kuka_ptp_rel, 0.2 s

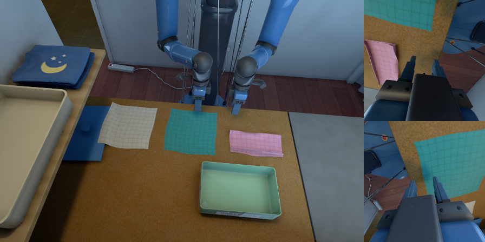R joints -34 -11 128 -4 -111 -56, 330 -62 54, 12 0 -99, 99 -2 12, 45. L joints -27 -13 130 -3 -111 -65, 331 104 53, 11 0 -99, -99 2 -11, 45. Torso joints 661. Base. Camera 968 -87 862, -55 -4 -83, -9 100 2

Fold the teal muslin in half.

R: PTP_REL {A1 0.49, A2 -0.25, A3 0.18, A4 0.21, A5 0.18, A6 -0.39}
L: PTP_REL {A1 -0.53, A2 0.23, A3 -0.15, A4 -0.21, A5 -0.19, A6 0.43}
SET_base({forward 0.0, left -27.6, turn_left 0.12})
